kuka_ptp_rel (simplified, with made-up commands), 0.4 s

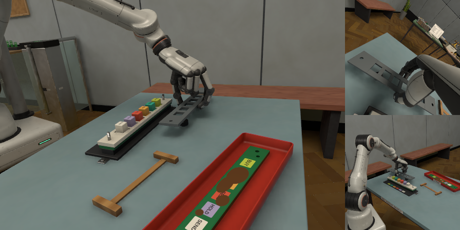R joints -42 26 92 -45 39 47, 610 431 902, 0 0 -100, 98 18 0, 57, tips 21 26 177, 34 104 178, 9 104 178, -14 57 87, -30 57 78. Torso joints 438. Base. Camera 1041 -253 1182, -56 74 -37, 82 57 -9

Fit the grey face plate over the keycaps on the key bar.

PTP_REL {A1 1.98, A2 -11.74, A3 9.30, A4 2.81, A5 1.30, A6 -5.29}
GRIP(42.1)
SET_ring({ring_x 0.3, ring_y 1.6, ring_z -5.9})
SET_little({little_x -1.3, little_y 1.8, little_z -4.2})
